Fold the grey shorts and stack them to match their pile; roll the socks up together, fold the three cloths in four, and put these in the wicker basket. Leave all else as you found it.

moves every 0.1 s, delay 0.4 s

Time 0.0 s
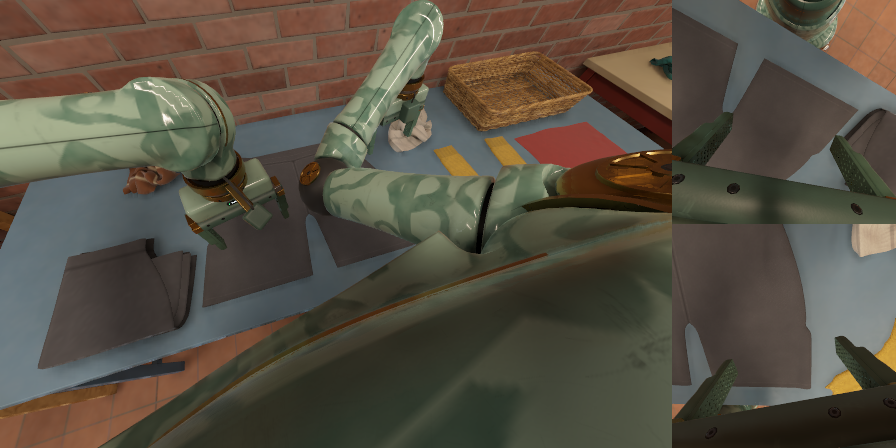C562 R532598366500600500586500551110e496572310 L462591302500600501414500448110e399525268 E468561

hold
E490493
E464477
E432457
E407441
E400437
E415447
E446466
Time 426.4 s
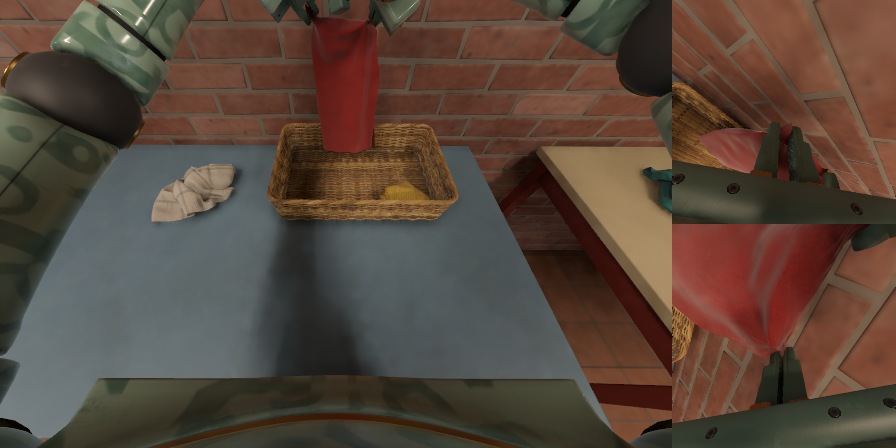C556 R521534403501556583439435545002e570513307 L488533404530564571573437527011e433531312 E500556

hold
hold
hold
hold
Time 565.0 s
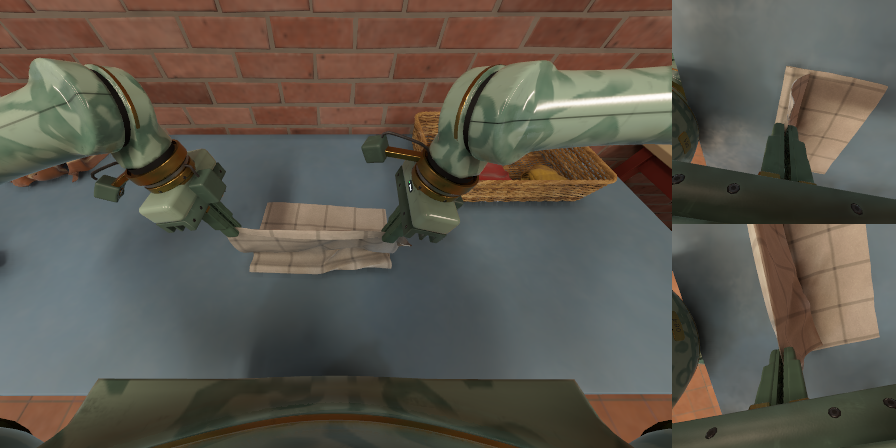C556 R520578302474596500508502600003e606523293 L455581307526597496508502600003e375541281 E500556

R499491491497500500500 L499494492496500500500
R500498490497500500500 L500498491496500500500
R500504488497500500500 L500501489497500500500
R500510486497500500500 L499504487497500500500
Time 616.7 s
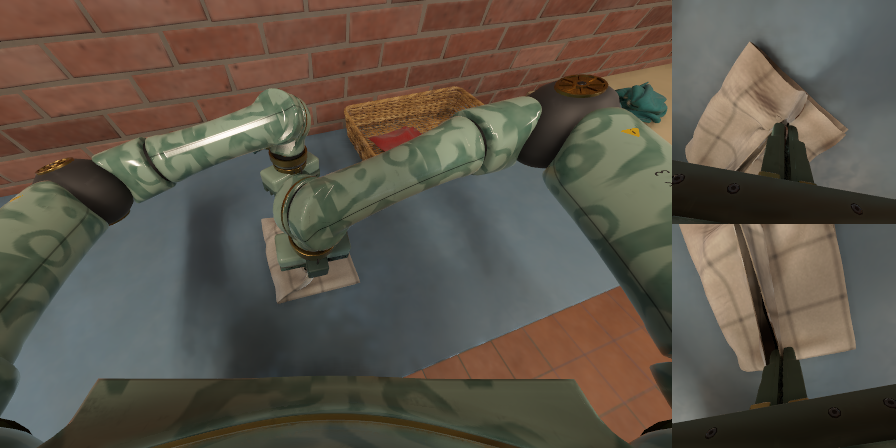C556 R486605300489599512597508523002e559536310 L476605336497600492572507569003e412557305 E500556

hold
hold
hold
R500499499 L500499499500500500500
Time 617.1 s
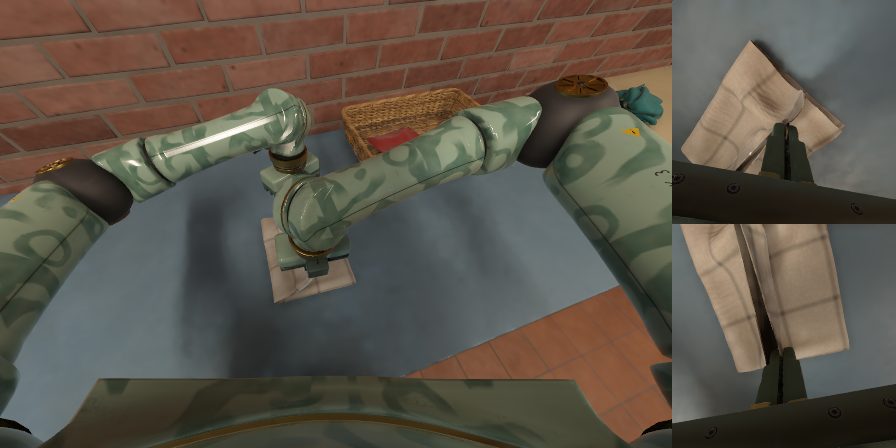C556 R487605300490599512597507523002e561536311 L477605336498600493572507569003e415557306 E500556

hold
R503500500500500502500 L502500501499505502500
R506501500499500504500 L504500502498511503500
R508502499498500505500 L506500502497514504500
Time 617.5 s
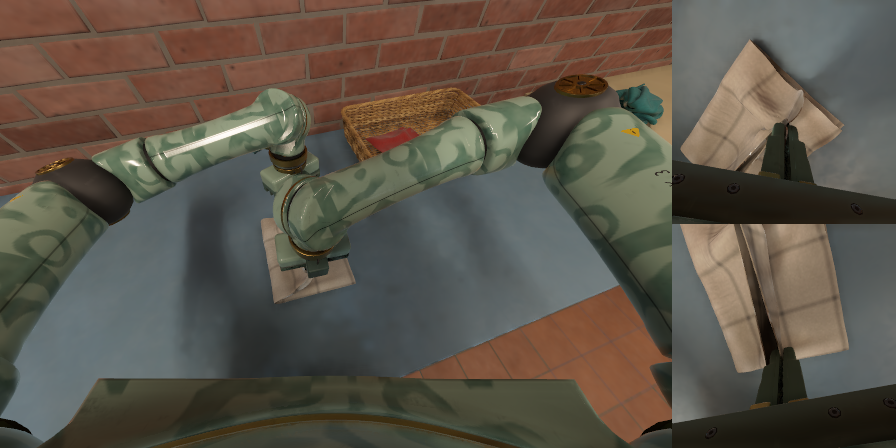C556 R487605300490599512597507523002e561536311 L477605336498600492572507569003e414557306 E500556

R508502499499500505500 L506501502497515504500
R507502499499500505500 L506502502498514504500
R507503499498500505500 L505502502498514504500
R507503499498500505500 L505503503498514504500
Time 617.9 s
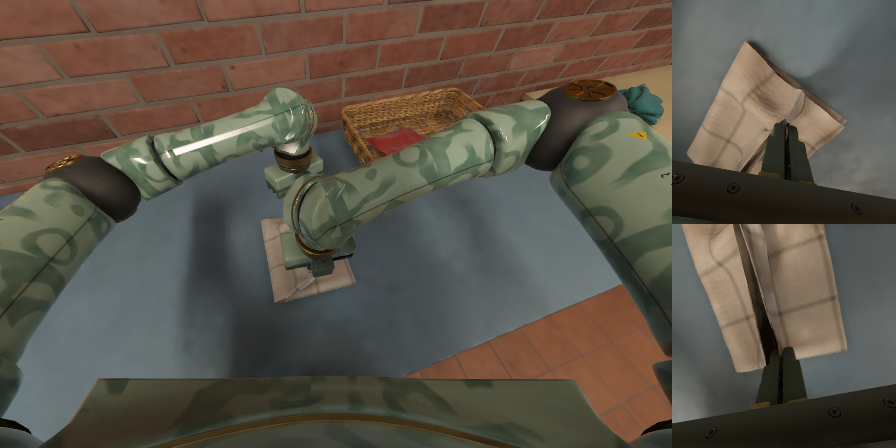C556 R488605301486598511597511523002e564537311 L478606336494599490578511561003e417556307 E500556

R507504499499500505500 L506504503498514504500
R507504499499500505500 L506504503498515505500
R508505498498500505500 L505504503498515505500
R508505498498500505500 L505504504496514505500
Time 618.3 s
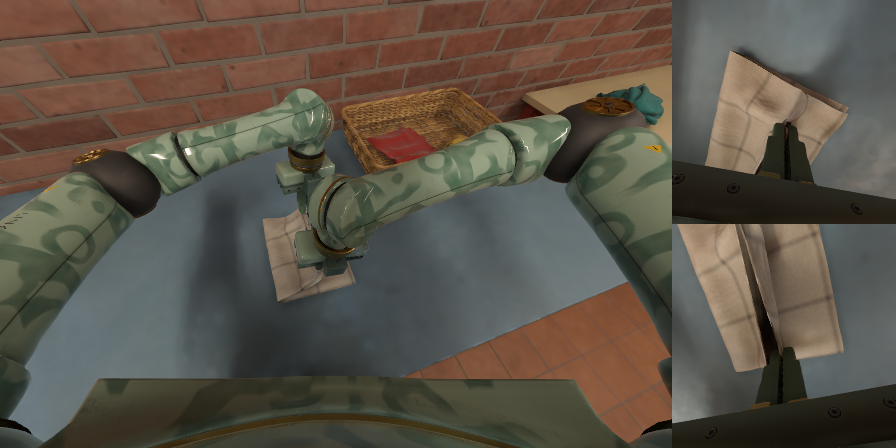C556 R492607301479597510596519523002e572541309 L481607337486598487589519543003e424556309 E500556

R507506499498500506500 L505505504495514505500
R506507499498500507500 L505506504495515505500
R507508498498500507500 L504508503495515505500
R507510498498500507500 L505510503494515506500e525500498
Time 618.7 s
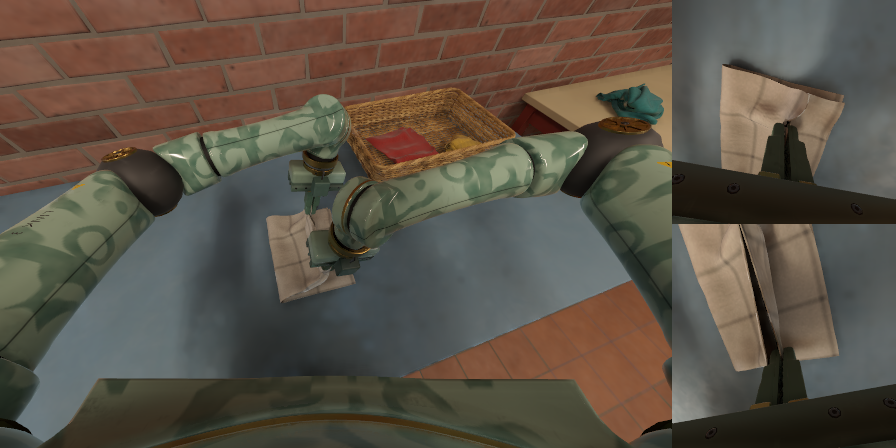C556 R495609301472596508594526522002e580545307 L484609337476596486594526522003e432556310 E500556

R507511498497499507500 L505511504494515506500e527500497
R507511498497499507500 L505511505495515506500e527502496
R507511498498500507500 L504511505495514505500e526502495
R505508498 L501507504497509504500
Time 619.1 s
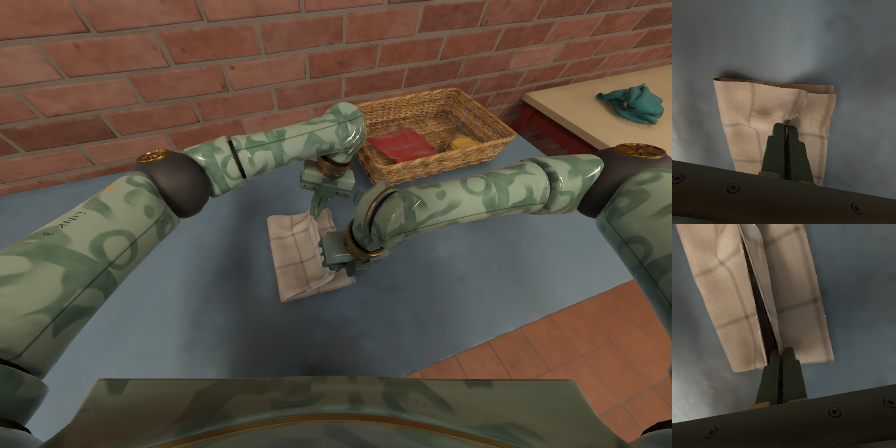C556 R497612302463593506591535521002e588551303 L487612338466593482594534499003e442557309 E500556

R502503497499500502500
L497500503502502501500
hold
hold
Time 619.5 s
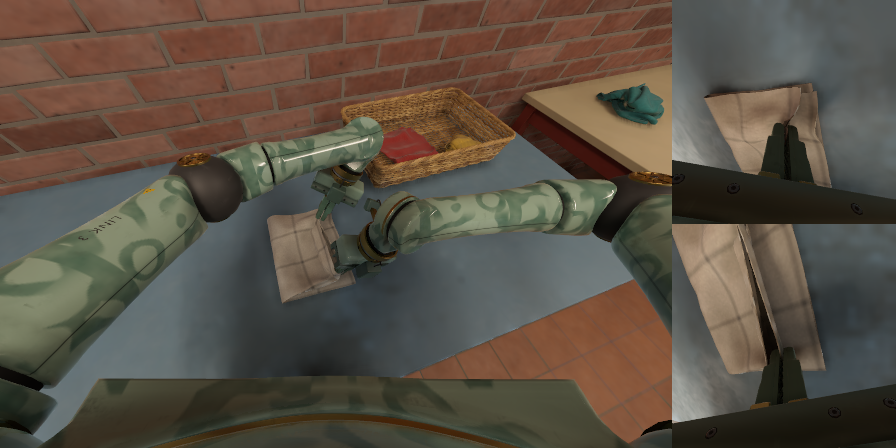C556 R500617303454589504587545520002e596558297 L489617339456588481589539477003e454557308 E500556

hold
R503500498500499500510 L500500502501501500510
R505501500500499500520 L502500502501501500519
R506500502500500500500 L506499501
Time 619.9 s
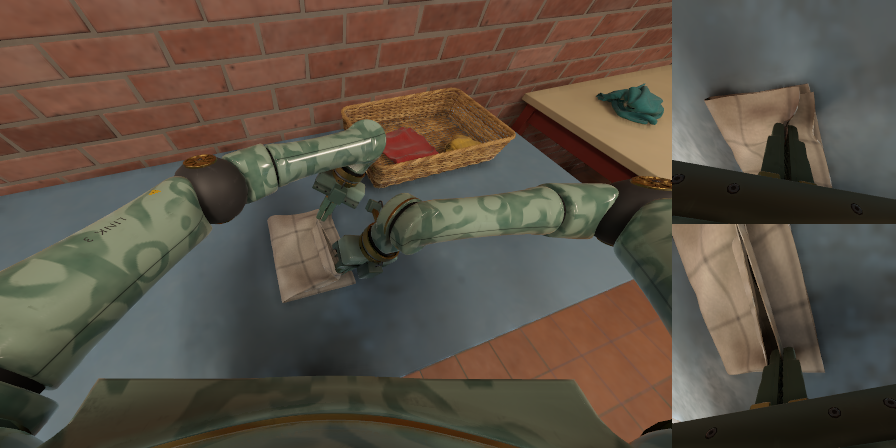C556 R500617303453588504587546520002e597559296 L490617339455587482588540476003e456557307 E500556

R505498501 L505498502
R503498499 L503498502
R502498499 L501498502
R501499499
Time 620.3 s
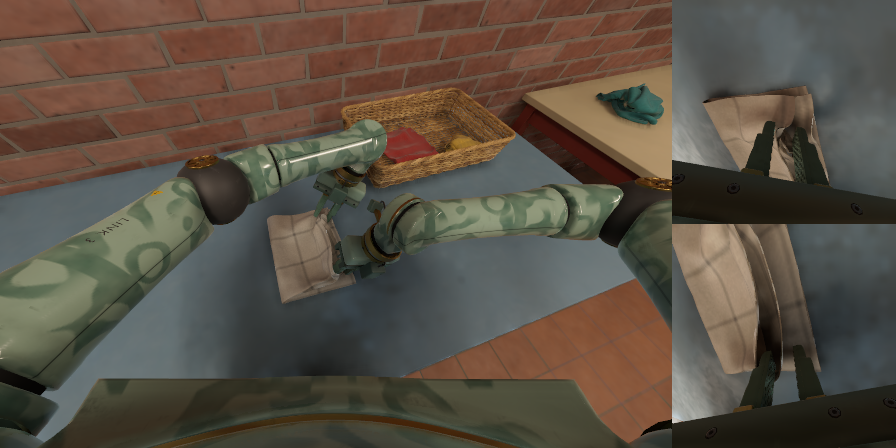C556 R501617303453588504586546521022e598559296 L490617339455588482588540476022e457557307 E500556

hold
hold
hold
R508498500500500497500 L507497503502497498500
